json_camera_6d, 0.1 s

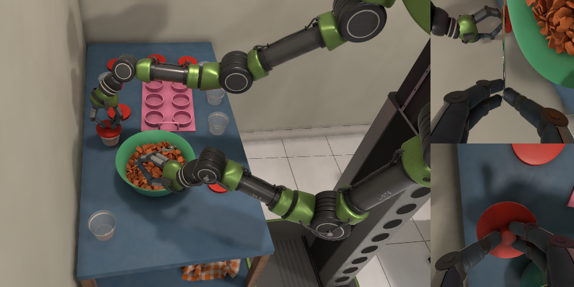R -376 -66 1309, -14 70 70, 92 -16 35, 10, tips 0 -9 144, 12 17 146, -12 18 146. L -213 59 1099, -86 -28 42, -12 92 38, 0, tips 0 8 144, 12 -5 146, -12 -5 146. Base. Camera 1839, 11 -66 -75
{"right": {"position": [-0.376, -0.066, 1.309], "rotation": [-0.355, -0.694, 0.626, 0.924, -0.157, 0.350], "gripper": 0.010, "thumb": [0.000, -0.009, 0.144], "index": [0.012, 0.017, 0.146], "middle": [-0.012, 0.018, 0.146]}, "left": {"position": [-0.213, 0.059, 1.099], "rotation": [0.494, -0.276, 0.824, -0.117, 0.919, 0.378], "gripper": 0.000, "thumb": [0.000, 0.008, 0.144], "index": [0.012, -0.005, 0.146], "middle": [-0.012, -0.005, 0.146]}, "base": [0.000, 0.000, 0.000]}

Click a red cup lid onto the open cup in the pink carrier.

{"right": {"position": [-0.377, -0.059, 1.314], "rotation": [-0.349, -0.726, 0.593, 0.931, -0.195, 0.310], "gripper": 0.000, "thumb": [0.000, 0.016, 0.129], "index": [0.012, -0.006, 0.136], "middle": [-0.012, -0.004, 0.136]}, "left": {"position": [-0.213, 0.059, 1.099], "rotation": [0.495, -0.278, 0.823, -0.115, 0.918, 0.379], "gripper": 0.000, "thumb": [0.000, -0.015, 0.132], "index": [0.012, 0.018, 0.132], "middle": [-0.012, 0.019, 0.131]}, "base": [0.000, 0.000, 0.000]}
